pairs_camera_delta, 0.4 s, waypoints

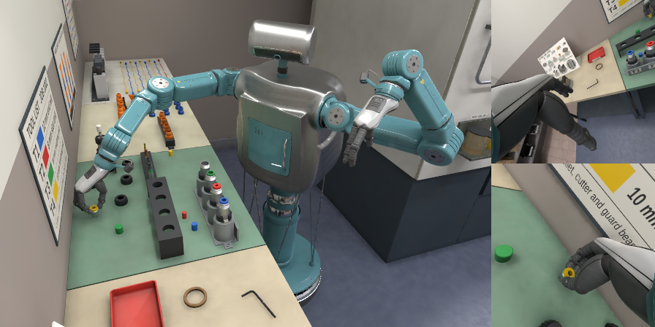R -472 135 1116, -4 85 52, -81 28 -52, 16, tips 15 31 123, 24 63 125, 6 63 124. L 280 -32 881, -4 85 52, 65 -38 66, 96, tips 15 12 123, 21 -106 124, 4 -106 125. Base. Camera 1604, 4 -85 -52

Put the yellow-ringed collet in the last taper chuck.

R: position x=+118 y=-91 z=-1 rotation rx=+0.3 ry=-0.5 rz=-0.1 grip=-15 thumb thumb_x=+2 thumb_y=+16 thumb_z=-5 index index_x=-1 index_y=-8 index_z=-3 middle middle_x=+0 middle_y=-7 middle_z=-3 | base forward=+0 left=+0 turn_left=+0.0
